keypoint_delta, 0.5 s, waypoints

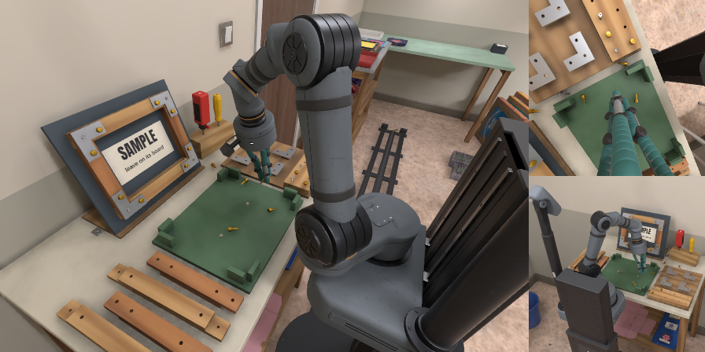R 35 499 636, 21 97 15, 96 -18 -19, 11. Base. Camera 582, 4 62 79, 100 -7 0

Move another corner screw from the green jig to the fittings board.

R581525542587454556570446543 B500500500
